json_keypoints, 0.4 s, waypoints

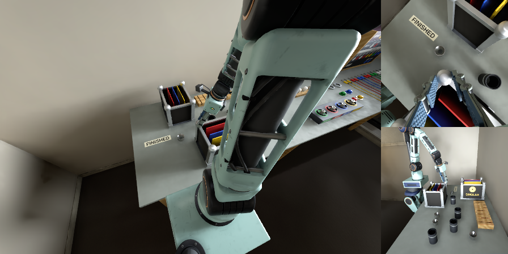R 374 -86 201, 18 26 -95, 83 -55 1, 35. Base. Head -20 52. Camera -13 110 699, 58 -21 -79, -34 -94 0
{"arm": {"points": [352.3, -116.6, 315.2, 351.4, -70.4, 201.2, 397.3, -100.7, 201.8]}, "base": [0.0, 0.0, 0.000], "head": [-0.348, 0.908]}

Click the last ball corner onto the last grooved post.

{"arm": {"points": [354.2, -114.7, 318.9, 366.4, -79.0, 204.5, 383.0, -90.0, 204.6]}, "base": [0.1, 0.0, 0.000]}
